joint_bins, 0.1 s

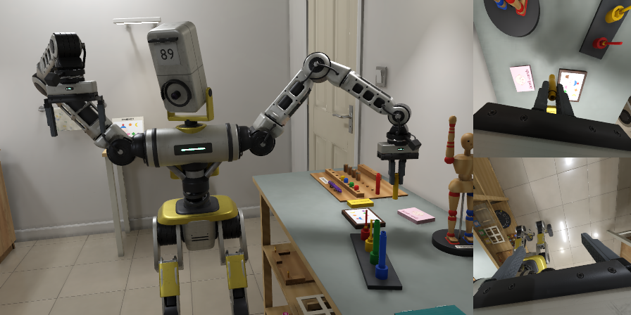R joints 8 139 27 102 -33 105 -151, 282 -289 398, 0 0 -100, 0 -100 0, 110. L joints -3 143 -59 91 -18 56 115, 211 623 158, 0 0 -100, -17 -98 0, 15. Torso joints 333. Base. Camera 1336 -9 559, -96 11 -24, 13 99 -5

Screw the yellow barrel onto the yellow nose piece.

128 128 128 129 128 127 128 255 131 128 144 134 114 131 148 12 129 128 128 128
